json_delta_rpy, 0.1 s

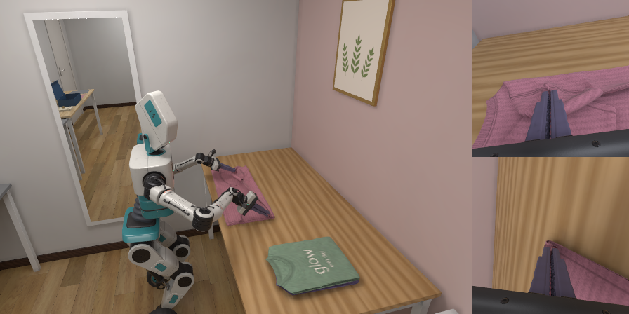R 629 -227 38, 78 0 -62, -62 -1 -78, 4. L 554 281 66, 88 0 -47, 0 -100 0, 4. Base. Camera 173 -1545 1050, 19 88 -43, 97 -23 -3

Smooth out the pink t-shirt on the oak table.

{"right": {"position": {"x": -0.8, "y": -0.1, "z": -1.8}, "rotation": {"roll": -0.1, "pitch": -1.0, "yaw": 0.0}, "grip": 0.01}, "left": {"position": {"x": -1.2, "y": -0.3, "z": -4.7}, "grip": 0.01}}
